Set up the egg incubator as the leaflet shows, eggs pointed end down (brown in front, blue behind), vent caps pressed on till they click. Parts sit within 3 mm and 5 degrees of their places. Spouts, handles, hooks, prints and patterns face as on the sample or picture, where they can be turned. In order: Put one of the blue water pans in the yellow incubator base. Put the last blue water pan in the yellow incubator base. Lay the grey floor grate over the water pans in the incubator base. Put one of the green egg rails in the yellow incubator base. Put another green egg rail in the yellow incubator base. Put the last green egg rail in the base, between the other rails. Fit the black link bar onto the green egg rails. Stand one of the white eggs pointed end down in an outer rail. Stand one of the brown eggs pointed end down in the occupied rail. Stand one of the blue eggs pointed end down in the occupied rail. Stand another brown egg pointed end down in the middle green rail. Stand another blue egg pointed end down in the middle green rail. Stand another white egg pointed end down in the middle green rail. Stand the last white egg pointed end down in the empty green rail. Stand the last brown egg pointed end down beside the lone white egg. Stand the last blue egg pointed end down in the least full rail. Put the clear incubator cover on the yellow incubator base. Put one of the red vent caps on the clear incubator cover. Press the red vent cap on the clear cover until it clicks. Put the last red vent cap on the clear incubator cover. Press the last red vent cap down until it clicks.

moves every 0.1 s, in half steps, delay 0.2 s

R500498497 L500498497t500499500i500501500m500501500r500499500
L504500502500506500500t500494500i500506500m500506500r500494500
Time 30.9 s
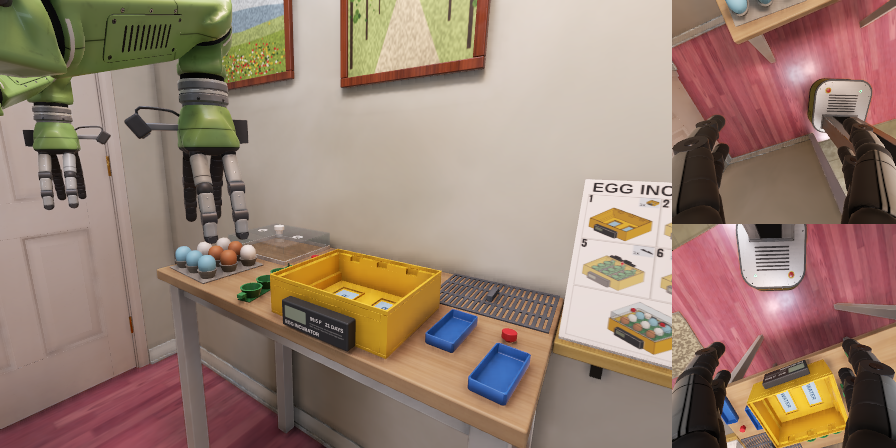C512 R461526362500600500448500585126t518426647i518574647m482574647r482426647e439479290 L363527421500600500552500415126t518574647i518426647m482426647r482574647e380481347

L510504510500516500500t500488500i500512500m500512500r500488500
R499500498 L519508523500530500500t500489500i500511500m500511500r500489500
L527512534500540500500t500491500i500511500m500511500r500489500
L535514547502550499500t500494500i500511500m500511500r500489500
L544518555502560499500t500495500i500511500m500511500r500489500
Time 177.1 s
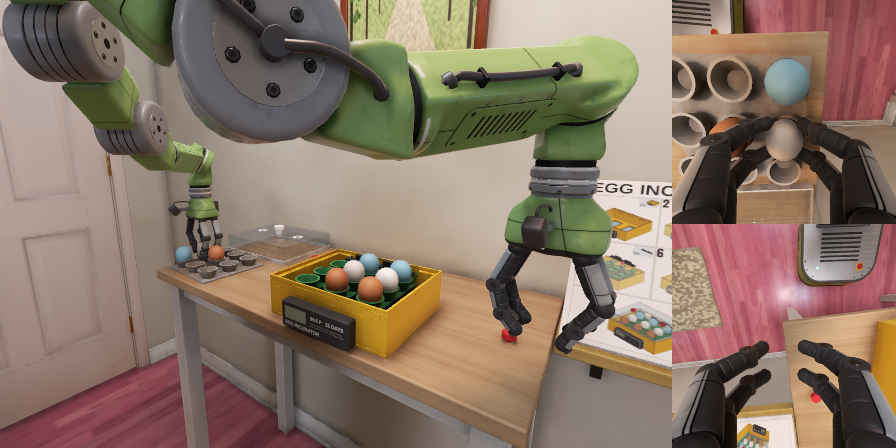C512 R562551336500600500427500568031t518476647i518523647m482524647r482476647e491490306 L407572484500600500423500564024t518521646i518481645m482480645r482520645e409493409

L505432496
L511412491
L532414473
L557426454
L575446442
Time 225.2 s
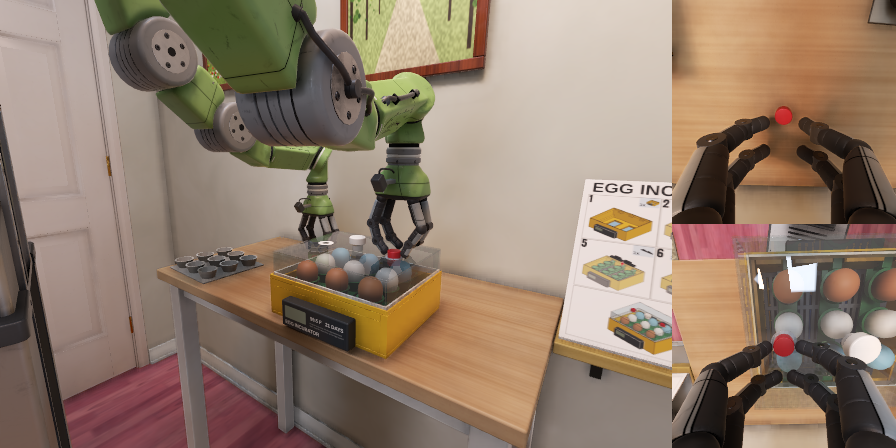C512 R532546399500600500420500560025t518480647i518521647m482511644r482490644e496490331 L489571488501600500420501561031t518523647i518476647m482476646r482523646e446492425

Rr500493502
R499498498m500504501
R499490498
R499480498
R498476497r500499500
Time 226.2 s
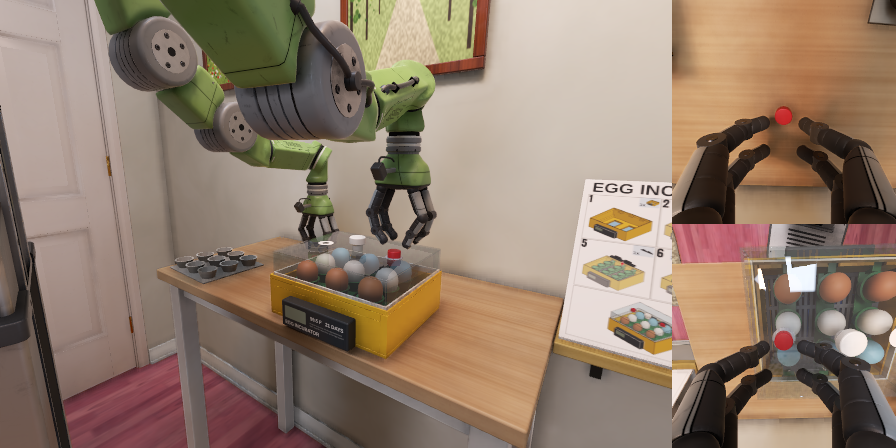C512 R532541399500600500420500560030t518477647i518523646m482522646r482478647e496488331 L489571488501600500420501561031t518523647i518476647m482476646r482523646e446492425

Rt500506499i500496500m500496500r500505500
Rt500505500m500496500
Rt500504500i500496500m500496500r500505500
Rt500504500i500496500m500496500r500505500
Rt500505500i500496500m500496500r500505500
Rt500504500i500496500m500496500r500505500
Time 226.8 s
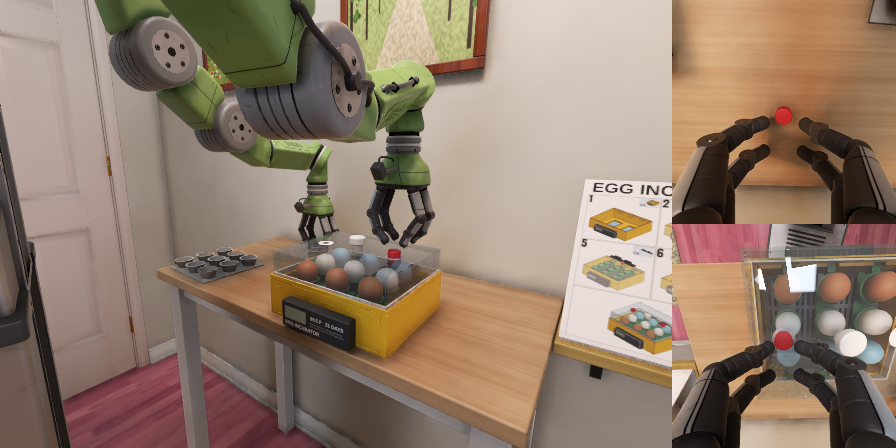C512 R532541399500600500420500560020t518483646i518519646m482518646r482482647e496488331 L489571488501600500420501561031t518523647i518476647m482476646r482523646e446492425

Rt500504500i500496500m500496500r500505500
Rt500504500i500496500m500496500r500505500
Rt500504500i500496500m500496500r500505500
Rt500504500i500496500m500496500r500505500
Rt500504500i500496500m500495500r500505500
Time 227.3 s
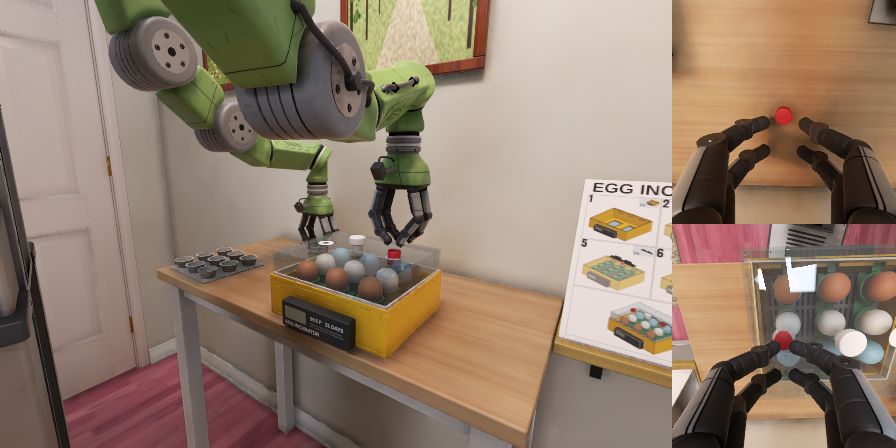C512 R532541399500600500420500560007t518490646i518513646m482512646r482490647e496488331 L489571488501600500420501561031t518523647i518476647m482476646r482523646e446492425

Rt500504500i500496500m500495500
R501504497i500496500m500495500
R501510497i500495500
R499514498t500506497i500491496m500490495r500511495
R499514498t500505498i500494497m500494497r500508497
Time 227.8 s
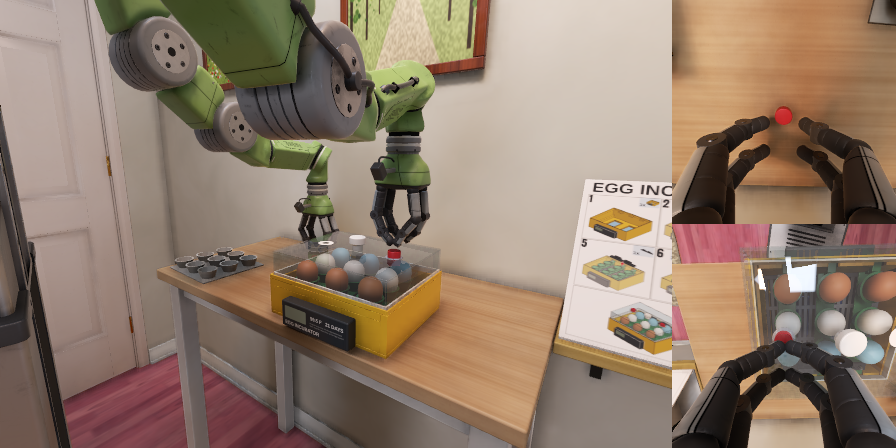C512 R532542399500600500420500560000t518495647i518509647m482508647r482494647e496488331 L489571488501600500420501561031t518523647i518476647m482476646r482523646e446492425

R499516498m500494497r500507497
R498522497t500512494i500483492m500482491r500519490
R498530497t500520489i500471483m500470482r500530481
R497534495t500524486i500467479m500466477r500535476
R499534494i500467479m500466477r500534476
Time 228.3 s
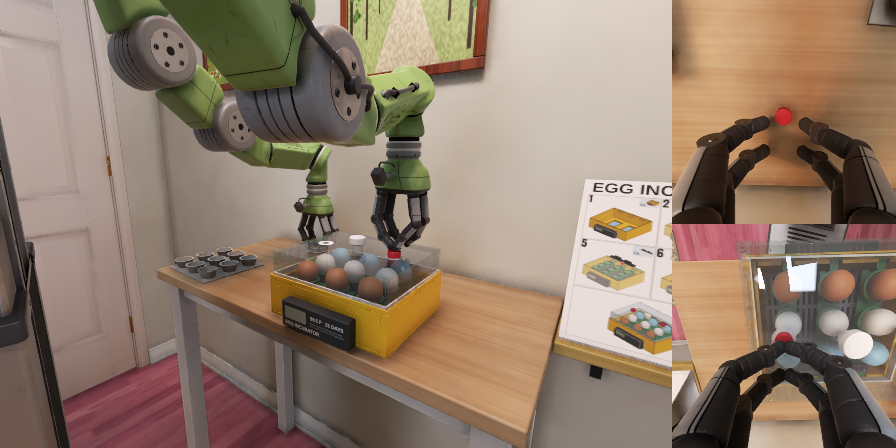C512 R532544399500600500420500560000t519496646i518507646m482506647r482495647e496489331 L489570488501600500420500561031t518523647i518476647m482476646r482523646e446491425

hold
hold
R497518495t499520488i500470482m500469480r500531479
R497502495t499519490i500472484m500471482r500529481
R497490495t500510494i500481490m500481488r500519488
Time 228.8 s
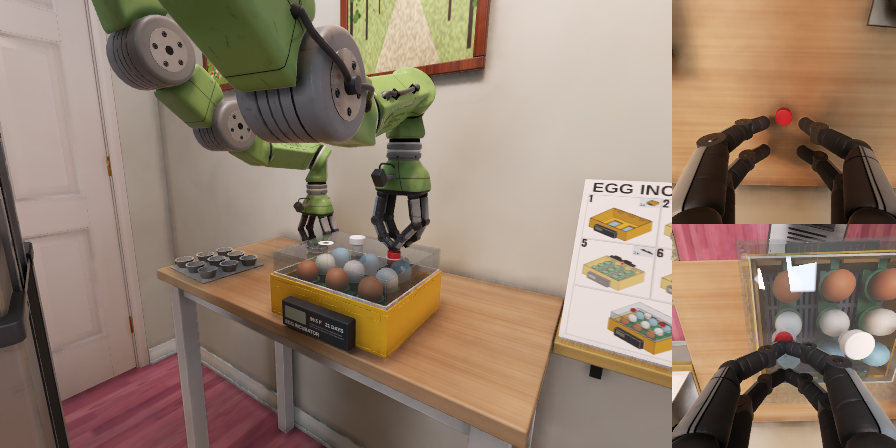C512 R532544399499600500420500560000t519497645i518507645m482506646r482496647e496489332 L489570488501600500421501561031t518523647i518476647m482476646r482523646e447491425

R499478494t500493499i500501498m500501497r500498497 L499496498
R503468489t500484501i500515501m500516500r500483500
R512464480t500482501i500517502m500517501r500482501
R531468465e503480489
R550478449 L501500497
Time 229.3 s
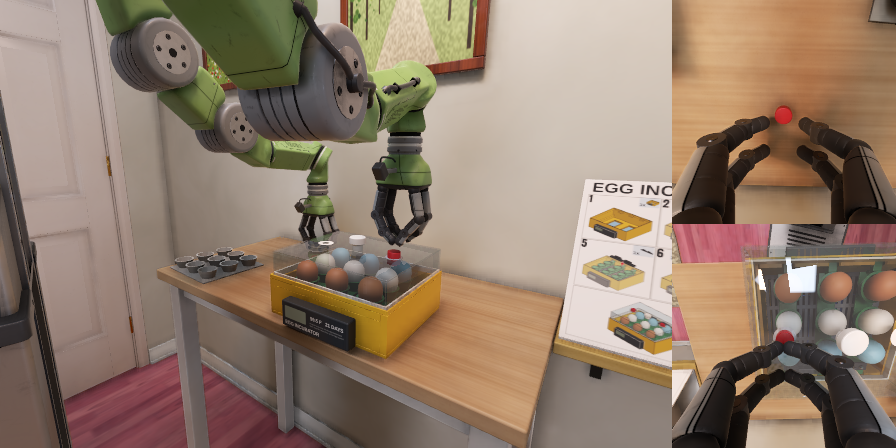C512 R532541398499600500420500560003t518490645i518509644m482509645r482492645e496488331 L489571489501600500420501561031t518523647i518476647m482476646r482523646e446492425

R562488438r500497500 L503512501501498502500
R562492435 L504522500
R552494446 L502526499
R537496459 L501526497
R520498478 L498522497
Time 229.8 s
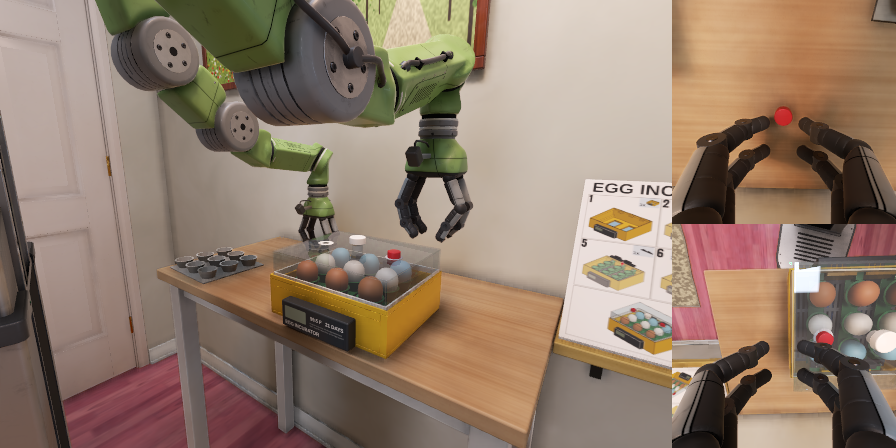C512 R545535386499600501420499560030t518477646i518523647m482523647r482477647e497485326 L489573488500600500420500560031t518523647i518476647m482476646r482523646e447491426

L499516498
hold
L499502498
hold
Lt500497500i500503500m500503500r500498500
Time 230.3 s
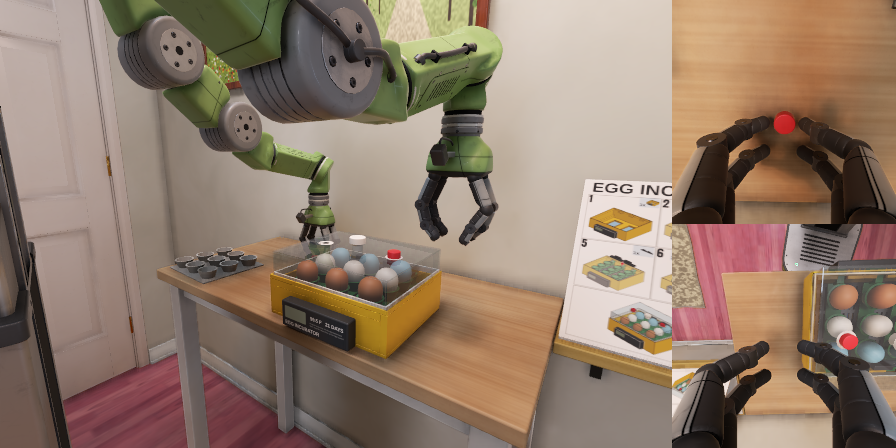C512 R550535381499600500420499560030t518477646i518523647m482523647r482477647e497484325 L489578489500600500420500560031t518523647i518476647m482476646r482523646e448491427

Lt500495500i500508500m500508500r500492500
Lt500495500i500510500m500510500r500494500
Lt500495500i500505500m500505500r500495500
Lt500499500i500501500
Lt500493497i500509496m500507497r500492497
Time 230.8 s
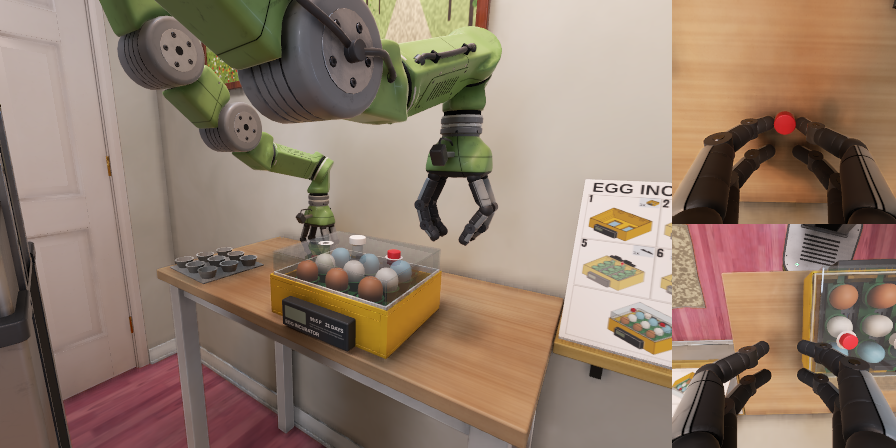C512 R550535381500600500420500560030t518477646i518523647m482523647r482477647e498484325 L489578488500600501420500560021t518519647i518482647m482484647r482518646e448491427

Lt500488495i500518492m500516493r500484493
Lt500484493i500524489m500520490r500480490
L499494498m500514493r500486493
L499478498t500484493i500524490m500511495r500488495
R498498497 L499460494
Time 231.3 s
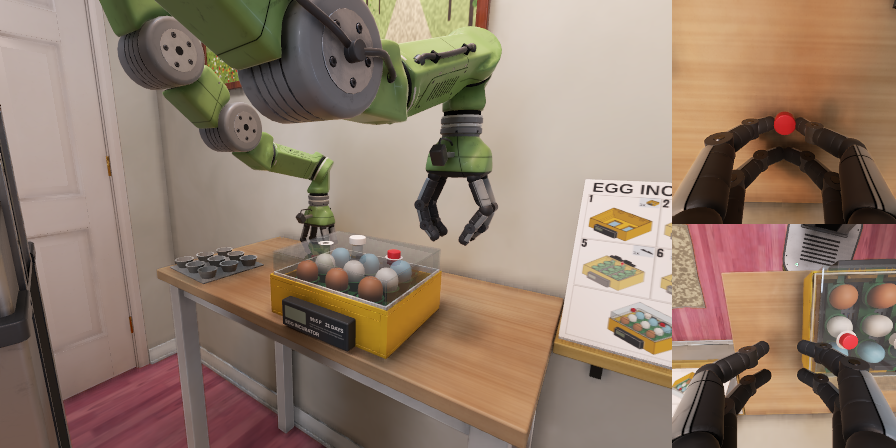C512 R550535381500600500420500560030t518477646i518523647m482523647r482477647e498485325 L489578488500600500420500560018t518517646i518484646m482495642r482506642e448491427

L502436483
L504422466
L507416448
L509420431498500501500
L513428417
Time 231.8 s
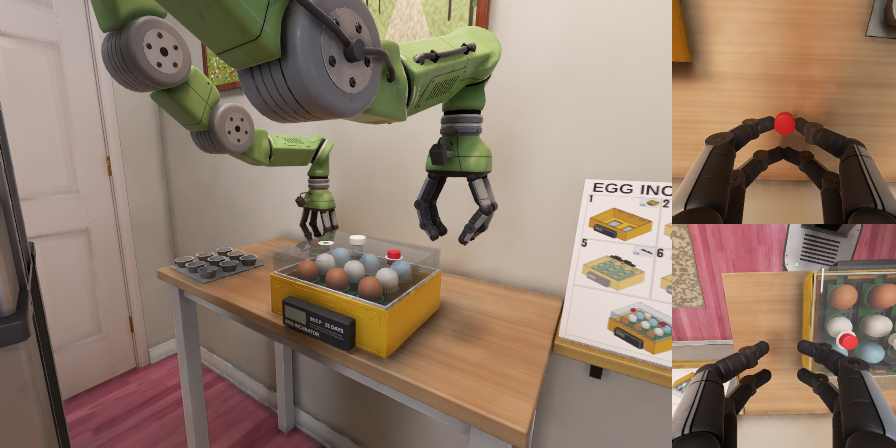C512 R550535381500600500420500560030t518477646i518523647m482523647r482477647e497484325 L490564484500600501420500560018t518517646i518484646m482494642r482505642e446492422

L515436409
L515446404
L515452400
L514456398
L516460397
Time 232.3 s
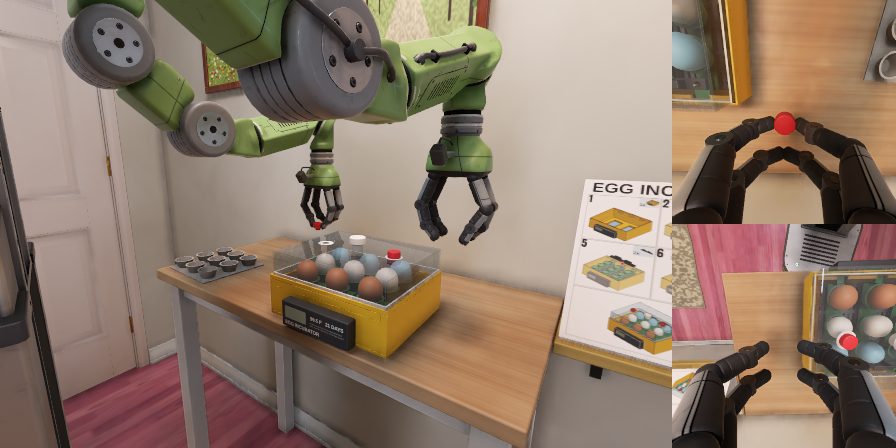C512 R550535380500600500420500560030t518477646i518523647m482523647r482477647e497484325 L494547462500600501420500560018t518517646i518484646m482494642r482505642e440494408

L516464397e480488461
L515468395
L516478397
L515492404
L511514430
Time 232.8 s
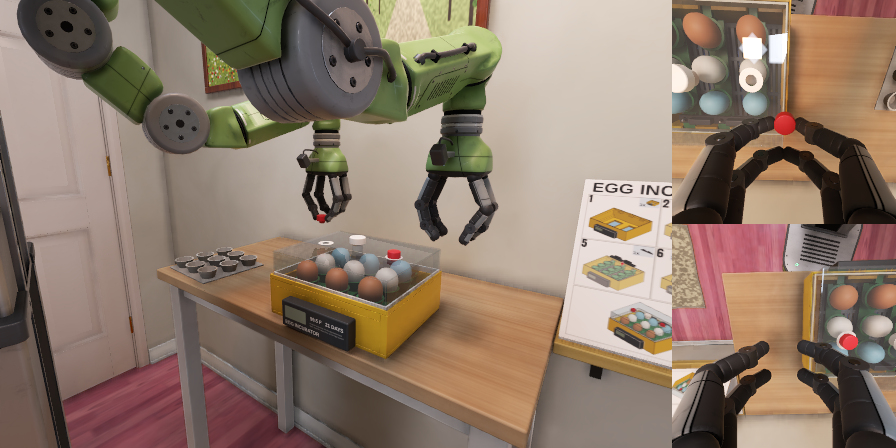C512 R550535380500600500420500560030t518477646i518523647m482523647r482477647e498484325 L498538436500600501420499560018t518517646i518484646m482494642r482505642e434492396

L504530459
L501524481
L499510494
hold
hold
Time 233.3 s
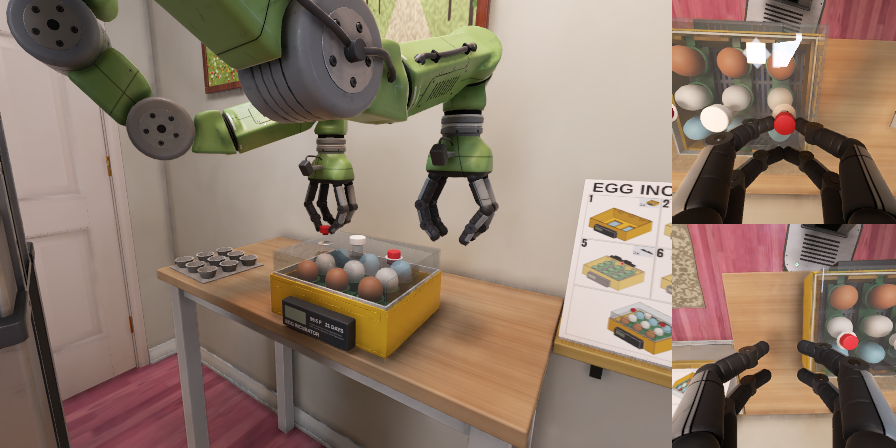C512 R550535380500600500420500560030t518477646i518523647m482523647r482477647e498484325 L500542423500600500420499560018t518517646i518484646m482494642r482505642e431495392

L499512498
L500524500
L500526500
L500518500
hold
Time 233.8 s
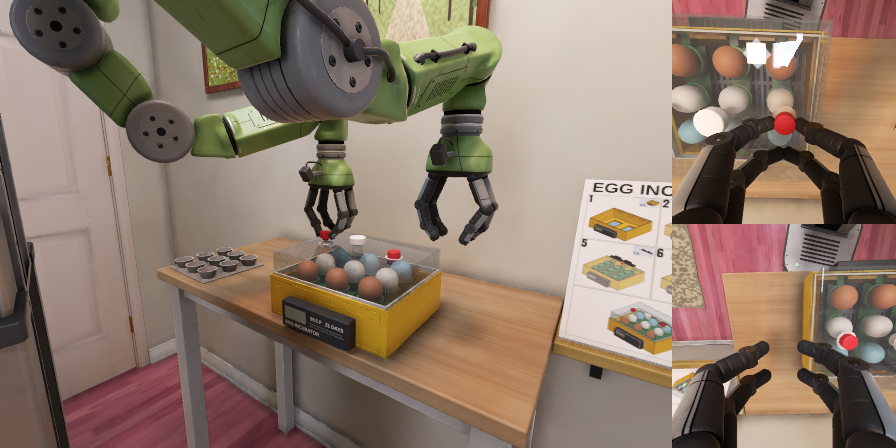C512 R550535380500600500420500560030t518477646i518523647m482523647r482477647e498484325 L500545423500600500420500560018t518517646i518484646m482494642r482505642e431496392

L497502499
hold
hold
Lt500488496i500518493m500509496r500492496
Lt500496499i500506498m500503499r500497499
Lt500501500i500499500m500499500r500501500
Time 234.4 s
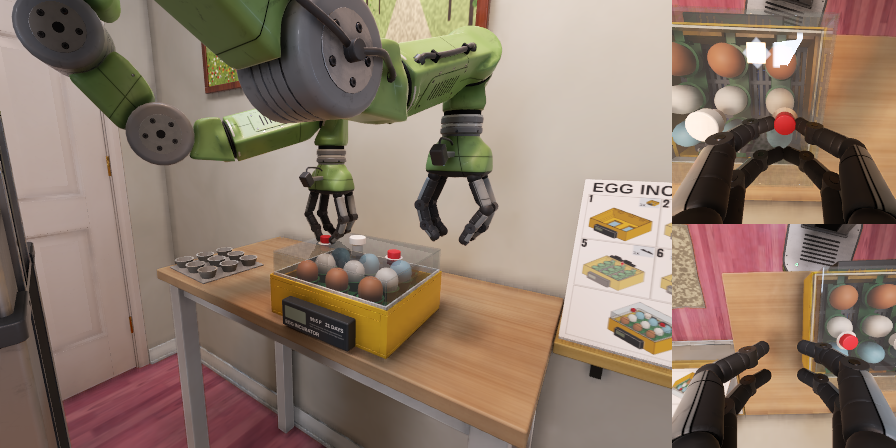C512 R550535380500600500420500560030t518477646i518523647m482523647r482477647e498484325 L500547423500600500420500560018t518517646i518484646m482494642r482505642e431497392

Lm500499500r500501500
Lt500501500i500498500m500498500r500502500
Lt500502500i500498500m500498500r500502500
Lt500504500i500496500m500497500r500503500
Lt500504499i500496500m500497500
Li500496500r500502500
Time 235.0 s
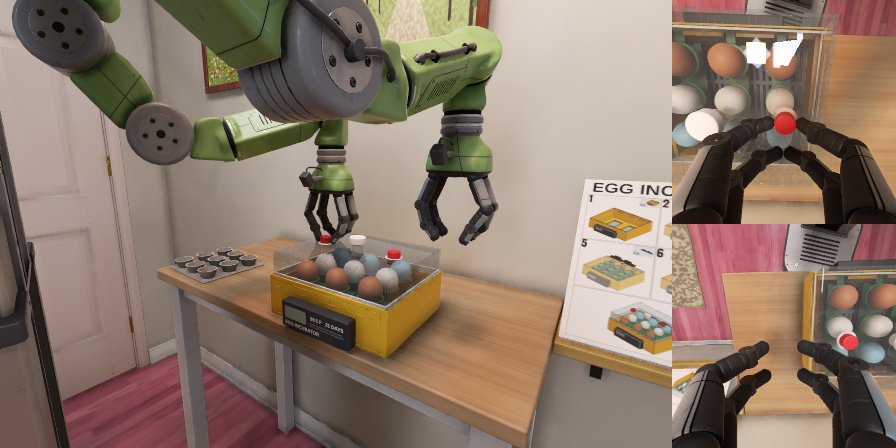C512 R550535380500600500420500560030t518477646i518523647m482523647r482477647e498484325 L500547423500600500420500560023t518520647i518481646m482492643r482508643e431497392

Lt500499500
L499498498t500497500
L499488498
L499478498t500499500m500496501r500504501
L498474501t500501500i500501500m500492502r500508502
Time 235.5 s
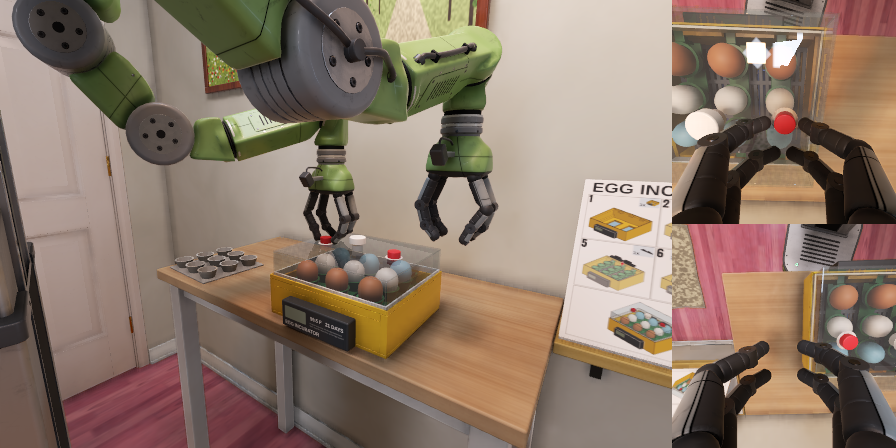C512 R550535380500600500420500560030t518477646i518523647m482523647r482477647e498484325 L500547423500600500420500560029t518522646i518477646m482489643r482511643e431497392

L497478499m500491503r500509503
L497486499m500493502r500507502
Lt500500501r500505502
Lm500497501
Lt500499501i500502501m500501501r500499501
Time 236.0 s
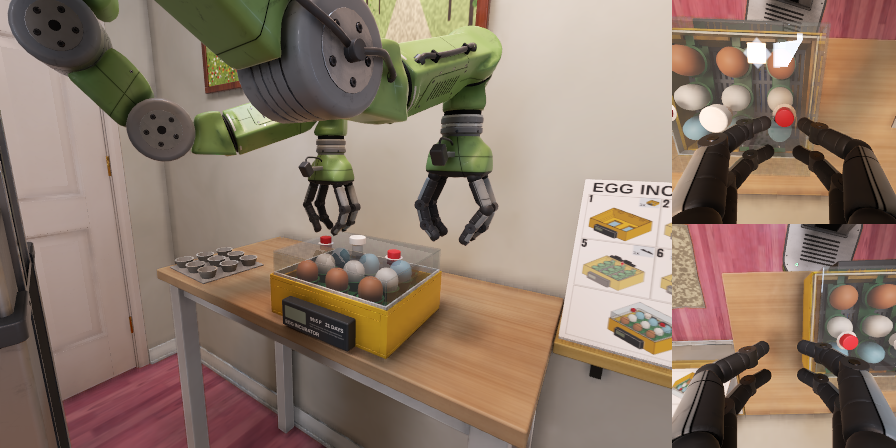C512 R550535380500600500420500560030t518477646i518523647m482523647r482477647e498484325 L500542423500600500420500560028t518522646i518478646m482480646r482519646e431495392

Lt500495500i500504501m500504501r500495500
Lt500494500i500505500m500505500
Lt500494500i500506500m500506500r500495500
Lt500494500i500506500m500506500r500495500
Lt500494500i500505500m500505500r500495500
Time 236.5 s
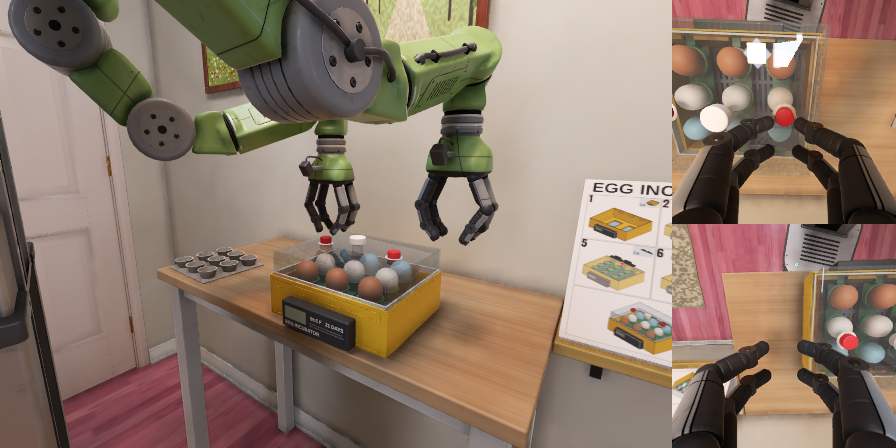C512 R550535380500600500420500560030t518477646i518523647m482523647r482477647e498484325 L500542423500600500420500560019t518517647i518482647m482482647r482517647e431495392

Lt500494500i500506500m500506500r500495500
Lt501494500i500506500m500506500r500495500
Lt501494500i500506500m500506500r500495500
Li500506500m500506500r500495500
Li500505500r500495500
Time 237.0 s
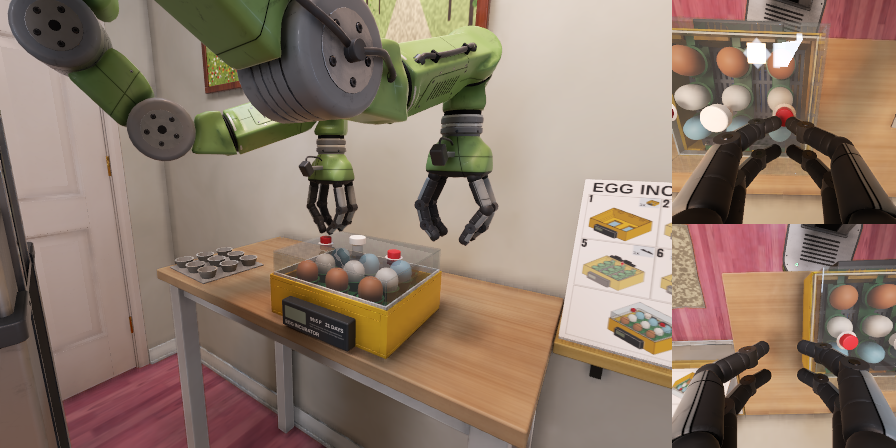C512 R550535380500600500420500560030t518477646i518523647m482523647r482477647e498484325 L500542423500600500420500560001t518508647i518490647m482491647r482510647e431495392

L499504498t500492496i500511495m500510495r500491496
L499510498t500491496i500512494m500511495r500489495
L497514499t500495498i500506497m500505498r500495498
L498514501i500506497m500506498r500495498
L497518499t500492496i500512495m500511495r500489495
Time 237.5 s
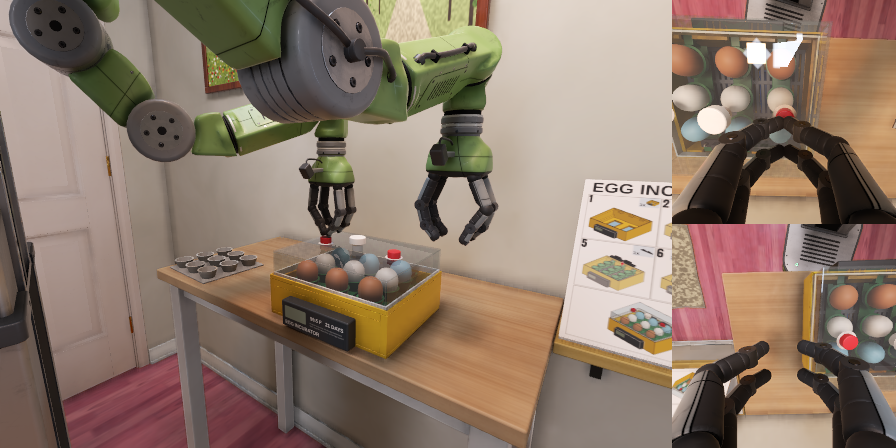C512 R550535380500600500420500560030t518477646i518523647m482523647r482477647e498484325 L500543423500600500420500560000t519505647i518494647m482495647r482506647e431495392

L497524499t499483491i500524487m500524486r500477487
L498530501t499475485i500535477m500534476r500466477
L498536501
L496536500m500533477
L496536500
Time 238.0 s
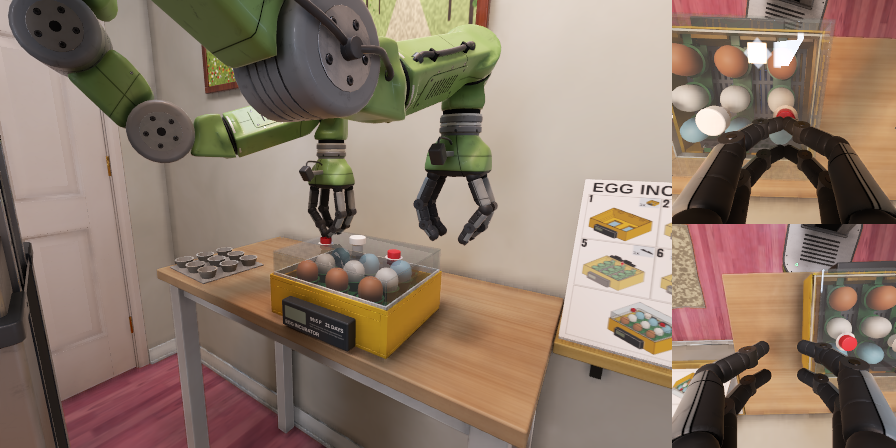C512 R549535380500600500420500560030t518477646i518523647m482523647r482477647e498484325 L500544423500600500420500560000t519504645i518494646m482496646r482505646e432496392

hold
hold
L496520500
L496504500t500477487i500533479m500532478r500468479
L496492500t500487492i500523487m500521486r500478486
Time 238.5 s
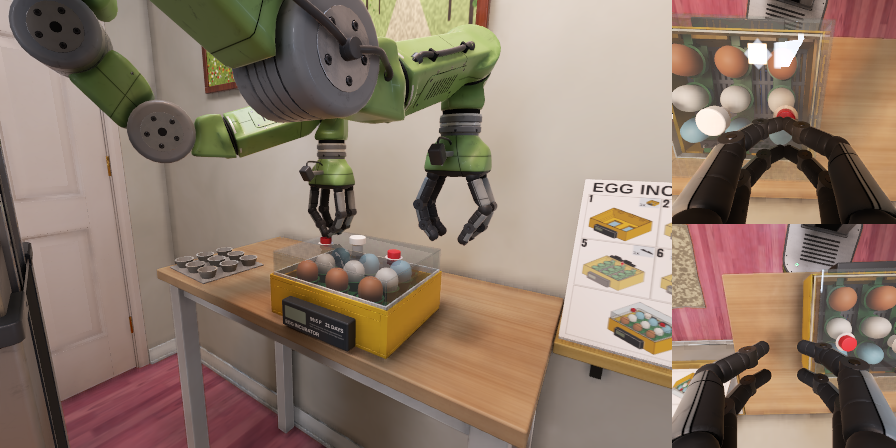C512 R549535380500600500420500560030t518477646i518523647m482523647r482477647e498485325 L500544423500600499420500560000t519503645i518494645m482496646r482505646e432496393

L496482500t500505499i500501497m500499497r500500497
L497472499t500516500i500484500m500483500r500516500
L497466495t500505501i500496501m500496501r500504501
L500460491t500505501i500493502m500493502r500507502
L504452491t500506501i500493501m500492501r500507501
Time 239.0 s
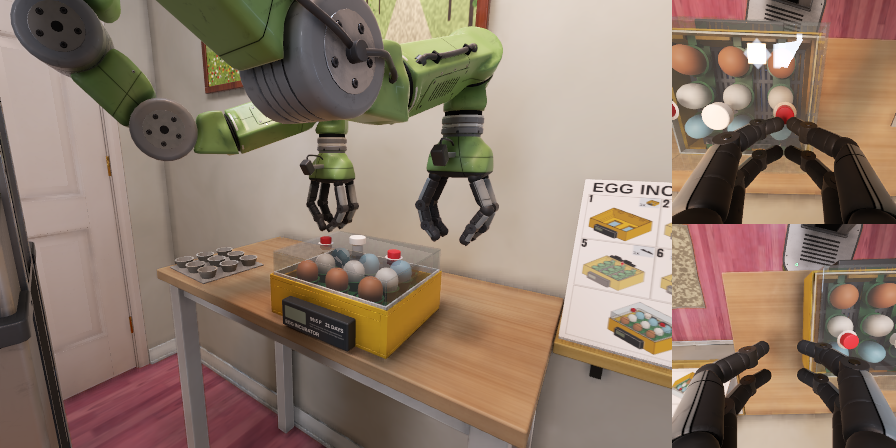C512 R550535381499600500420500560030t518477646i518523647m482523647r482477647e498485325 L500540423500600500420500560009t519513645i518488645m482488645r482512645e431495392

L509442488t500513500i500486500m500486500r500513500
L513436481t500517500i500483500m500483500r500517500e513458502
L512438477t500518500i500482500m500482500r500518500e510450501
L509446479t500517500i500482500m500482500r500518500e509452500
L508456482e507460501
